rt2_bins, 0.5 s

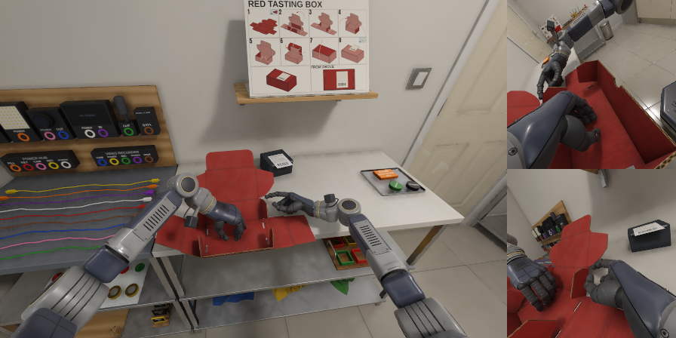R 593 -145 857, -12 88 -46, 96 22 18, 0, tips 33 70 105, 28 113 120, 5 40 70, -10 37 61, -22 37 55. L 529 13 836, -8 -1 -100, -2 100 -1, 16, tips 15 -32 123, 21 -63 125, 4 -63 124, -12 -66 122, -28 -68 109. Base. Head -7 36. Camera 119 -12 1397, 81 -10 -58, -12 -99 0

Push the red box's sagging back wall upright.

0 128 128 128 128 128 128 0 115 66 116 124 138 120 127 194 145 126 198 156 120 195 153 128 128 128 128 128 128 200 128 128 128 128 128 128 128 128 128 128 128 128 128 128 128 128 128 128 128 128
